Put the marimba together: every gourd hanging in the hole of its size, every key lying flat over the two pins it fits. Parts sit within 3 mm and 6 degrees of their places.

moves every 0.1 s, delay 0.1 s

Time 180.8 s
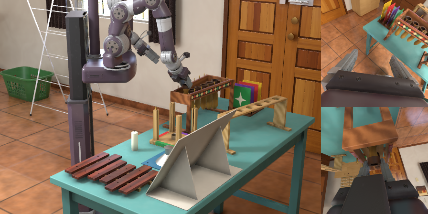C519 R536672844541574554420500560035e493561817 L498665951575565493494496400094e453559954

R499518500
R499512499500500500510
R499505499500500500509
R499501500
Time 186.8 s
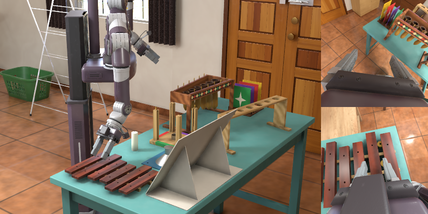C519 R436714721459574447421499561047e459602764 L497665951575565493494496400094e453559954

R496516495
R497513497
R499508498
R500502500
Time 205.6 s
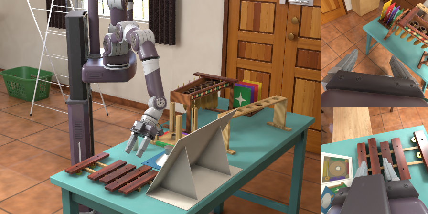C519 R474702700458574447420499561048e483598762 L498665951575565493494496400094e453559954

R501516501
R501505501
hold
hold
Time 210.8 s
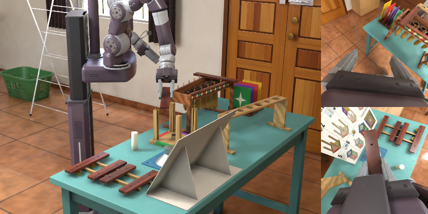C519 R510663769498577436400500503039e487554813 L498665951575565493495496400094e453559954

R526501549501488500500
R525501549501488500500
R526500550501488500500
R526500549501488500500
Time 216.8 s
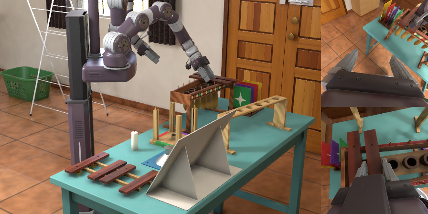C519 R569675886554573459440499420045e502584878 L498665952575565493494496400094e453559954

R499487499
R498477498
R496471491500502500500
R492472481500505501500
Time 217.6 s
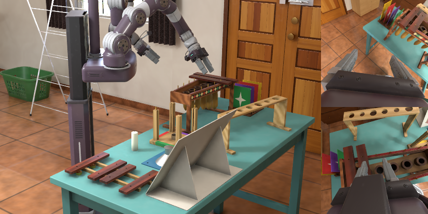C519 R564661873549574455432499426045e498569869 L498665952575565493494495400094e453559954

R476499446501512501500
R476500447501513501500
R474500447500513501500
R474500448500513501500
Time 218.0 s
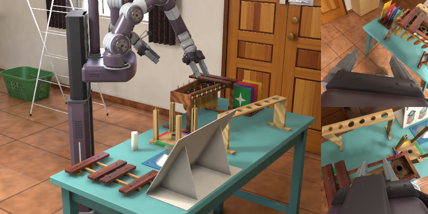C519 R554661850539576448420500439045e497561858 L498665952575565493494495400094e453559954

R473500448501513501500
R471500449501513501500
R469500449500513500500
R469500451500513500500
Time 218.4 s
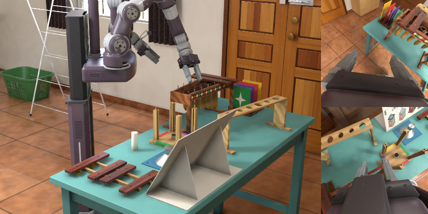C519 R543661827528577443411499455045e495557848 L498665952575565493494496400094e453559954

R467499452500513501500
R465499453500513501503
R464500455500513500500
R462500455500513500500
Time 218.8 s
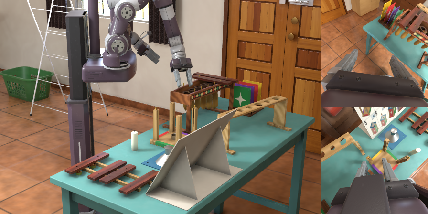C519 R530661807517578439404499472046e492553837 L498665951575565493494496400094e453559954

R461500457500513500500
R460500459500513500500
R458499461500513500500
R457499462500513500500
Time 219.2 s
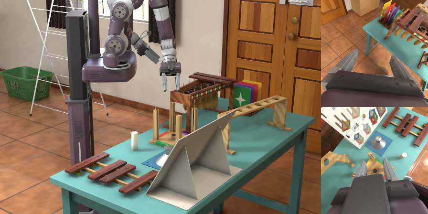C519 R513661788506578438400500491048e487551826 L498665951575565493494496400094e453559954

R455500464499513501500
R454500465499513501500
R454500467499513500500
R453500469499513500500
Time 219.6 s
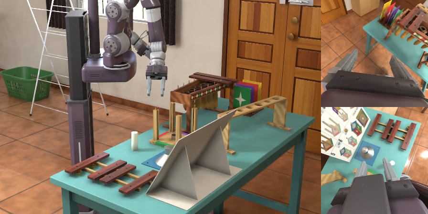C519 R494661771494578438400500510048e480550815 L498665951575565493494496400094e453559954

R452499470499512500500
R452499471499512501500
R451500472499513501500
R451501473499513501500
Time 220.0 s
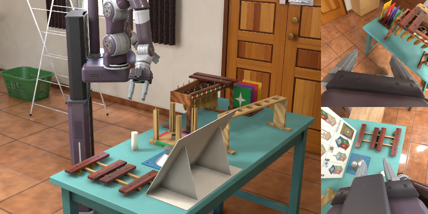C519 R473661758483578440404500527048e470550806 L497665951575565493494496400094e453559954

R451505474498512501500
R451509475498512501500
R452514477499512501500
R454521478499511501500
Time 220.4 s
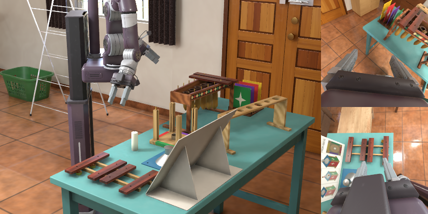C519 R452664746472577443410500544048e461553797 L497665951575565493494496400094e453559954

R460529481498510501500
R466537485498508501500
R475544489499506501500
R483549493499504500500
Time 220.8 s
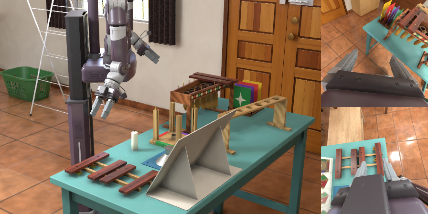C519 R434676737463576446418500557048e454565783 L497665951575565493494496400094e453559954

R491552497499502500500
R497551500
R500540502
R501527502
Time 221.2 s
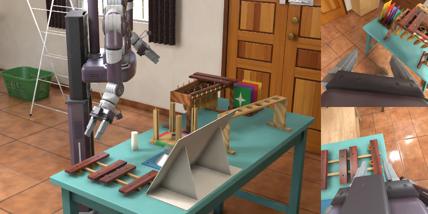C519 R429699734460575448420500560048e452586770 L497665951575565493494496400094e453559954

R501513501
R501504501
hold
hold
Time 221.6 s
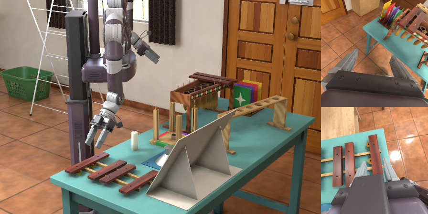C519 R429706734461575447420500560048e452594768 L497665951575565493494496400094e453559954

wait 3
R501500502
R501500503
hold
hold
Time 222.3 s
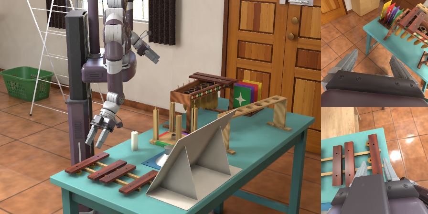C519 R429706735461575447420500560048e452594768 L497665951575565493494496400094e453559954

R500500500
R497504496
R493510492500501500500
R490517489
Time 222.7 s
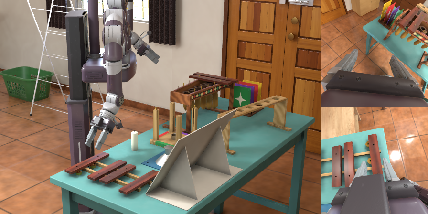C519 R428708734461575447420500560048e452595768 L497665951575565493494496400094e453559954

R489521487500501500500
R491521489
R495518493
R497515495
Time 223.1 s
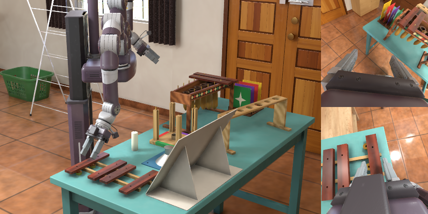C519 R424717728460575448421500561048e448604764 L497665951575565493494496400094e453559954

R497513497
R498507499
hold
hold
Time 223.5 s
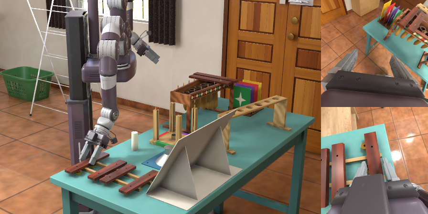C519 R423722727460575448421500561048e446609763 L497665951575565493494496400094e453559954

R501499501500500500482
hold
hold
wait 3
R500489500
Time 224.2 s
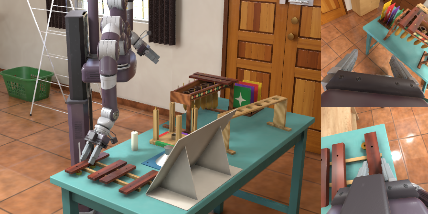C519 R423722727460575448421500561039e446609763 L497665951575565493494496400094e453559954

R500477500
R500463501
R500453501
R500447500
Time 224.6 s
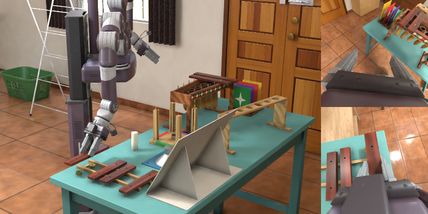C519 R423710727460576448421500561039e446600765 L497665951575565493495496400094e453559954

R500445500
R503444502500500500500
R508446504500498500500
R516449507500496500500
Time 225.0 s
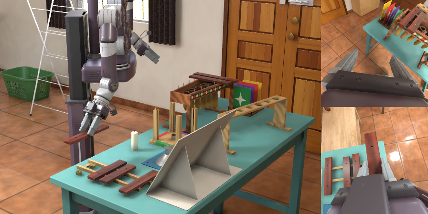C519 R424686728461576447420501560039e447578773 L497665951576565493495496400094e453559954

R525453511501495500500
R534461516501493500500
R541469519501491500500
R546477521501489500500
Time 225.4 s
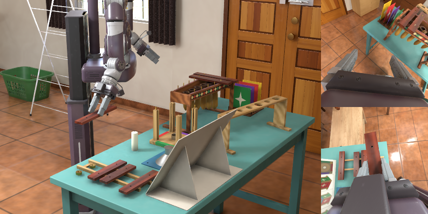C519 R436667734466576445415500552039e452560787 L497665951576565493495496400094e453559954

R549484523502488500500
R550491525502488499500
R549496526501488499500
R549498527501487499500
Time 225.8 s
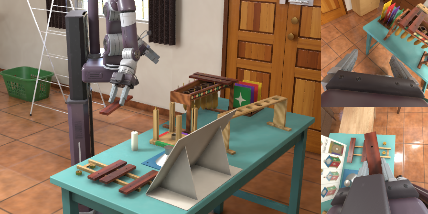C519 R457661744476577441407499537039e461552798 L497665951575565493495496400094e453559954

R550499528501487499500
R549500529501487499500
R548500530502487499500
R547500531502487499500
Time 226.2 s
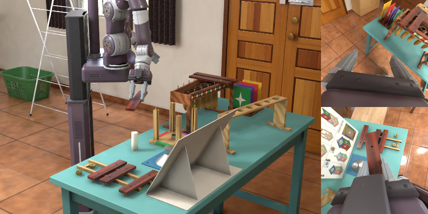C519 R479661757488578438402500519039e471550806 L497665951575565493495496400094e453559954

R547501533501487500500e518501521
R546500535500486500500
R544500537501486499500
R542500538501487499500
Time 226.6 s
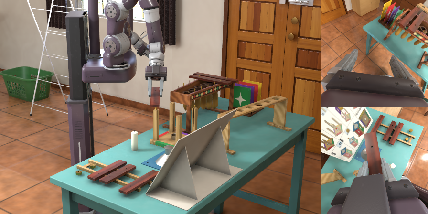C519 R499661772500578438400499500039e479551815 L498665951575565493495496400094e453559954

R541500539501487500500
R540500541501487500500
R538500543501487500500
R536500545500486499500
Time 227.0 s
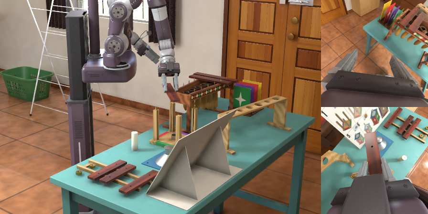C519 R517661790511579439402499481039e486551825 L498665951575565493495496400094e453559954

R534500545500486499500
R533500547500487500500
R532500548500487500500
R530500548500487499500
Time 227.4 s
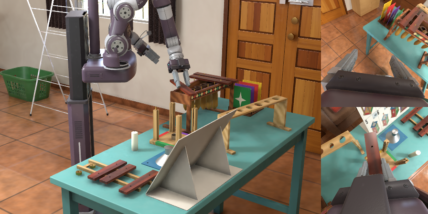C519 R531662810523578442407499462039e491553837 L498665951575565493495496400094e453559954

R529500549501487499500
R527500551501487499500
R525500551500487499500
R524500551500487500500
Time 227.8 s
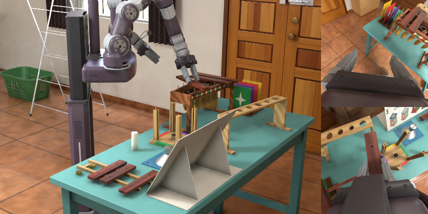C519 R543662832534578447416500445039e493556848 L498665951575565493495496400094e453559954

R524500552500487500500
R523500553500487499500
R522500552500488498500
R521502552500488498500
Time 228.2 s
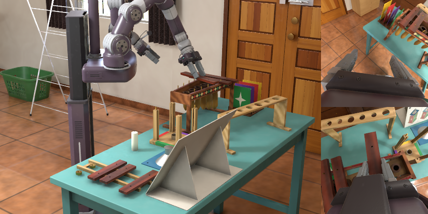C519 R553662855544577453428499431039e495560859 L498665952575565493495496400094e453559954

R519505550500488499500
R514510537500491499500
R508513522500494499500
R504509510
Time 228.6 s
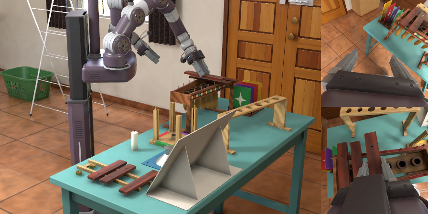C519 R561665873551576459438499421039e497568868 L498666952575565493495496400094e453559954

hold
hold
hold
hold
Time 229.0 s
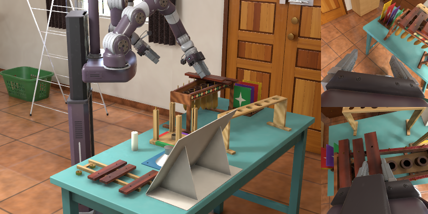C519 R561667875552576460440499420039e498570870 L498665952575565493494496400094e453559954

hold
hold
R499499498
R498499497
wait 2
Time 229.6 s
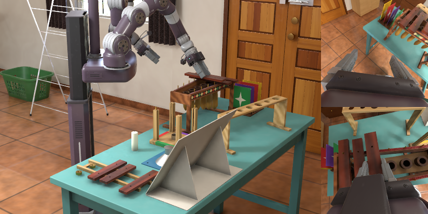C519 R561667875552576460440499420039e498570870 L498665952575565493494496400094e453559954

hold
R499500499
R498501500
R498502500
R498502499
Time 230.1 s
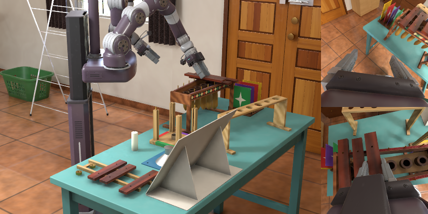C519 R561667875552576460440499420039e498570870 L498665952575565493494496400094e453559954

R499503499
R499504499
R499504499
R499504499501500500500
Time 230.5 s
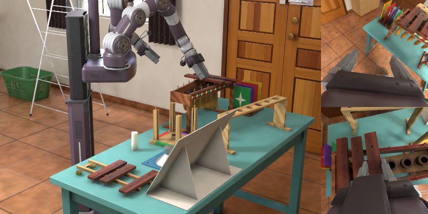C519 R561669875552576460440499420039e498571871 L498665952575565493494496400094e453559954

R499504499
R499505498
R499505499
R499504499
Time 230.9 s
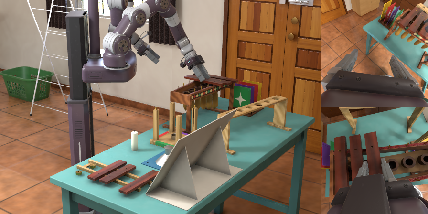C519 R561672875552576461439500420039e499573871 L498665952575565493495496400094e453559954

R499504499
R499504499
R499503499
hold
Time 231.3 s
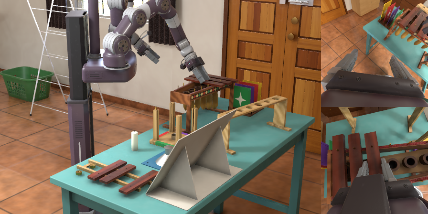C519 R561674875552576461439500420039e500574872 L498665952575565493494496400094e453559954

R499499499500500500500
hold
hold
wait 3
R499499498500500500510
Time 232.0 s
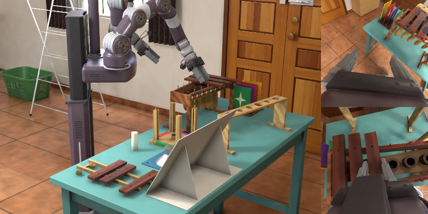C519 R561674875552576461439500420039e499574872 L498665952575565493494496400094e453559954

R499499498500500500506
R499498499
R499490499
R499480498
